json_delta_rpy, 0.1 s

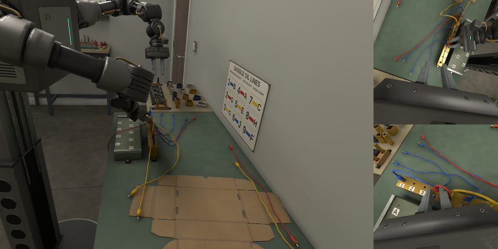R 416 184 983, 54 45 -71, 65 -76 1, 19. L 443 325 1184, 14 -38 -91, -94 -34 -1, 27. Base. Camera 528 -860 1496, 6 89 -44, 100 -2 9

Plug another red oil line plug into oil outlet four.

{"right": {"position": {"x": -5.9, "y": -4.6, "z": 10.0}, "grip": 0.23}}
